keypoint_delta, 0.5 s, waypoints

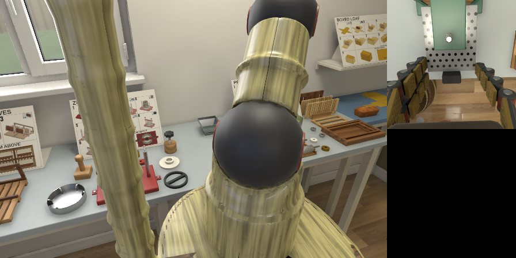R 345 599 923, 0 100 1, 95 0 31, 73. Base. Camera 690, -2 48 88, 100 4 0

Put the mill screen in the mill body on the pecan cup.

R497500508505500502496500499
